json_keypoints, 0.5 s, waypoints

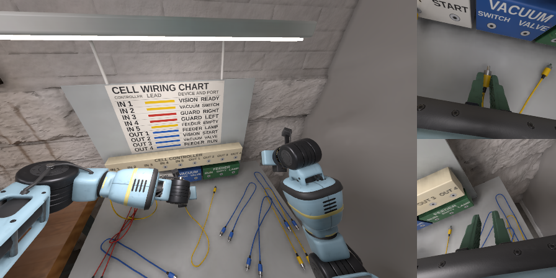R 512 -237 250, 67 -1 -75, -1 -100 0, 21. L 472 111 67, 49 7 -87, 15 -99 1, 13. Base. Head 0 34. Camera 96 1 642, 83 0 -56, 0 -100 0
{"right": {"points": [432.2, -236.1, 339.8, 512.4, -216.5, 250.3, 511.8, -257.8, 250.3]}, "left": {"points": [413.5, 102.7, 171.2, 474.8, 94.5, 67.1, 470.0, 126.6, 66.8]}, "base": [0.0, 0.0, 0.000], "head": [0.000, 0.600]}

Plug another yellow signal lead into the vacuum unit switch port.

{"right": {"points": [433.2, -236.8, 338.8, 513.3, -217.3, 249.2, 512.7, -258.5, 249.2]}, "left": {"points": [470.1, 111.9, 165.6, 530.3, 112.8, 61.3, 526.3, 132.7, 61.1]}, "base": [-0.1, 0.0, 0.000]}
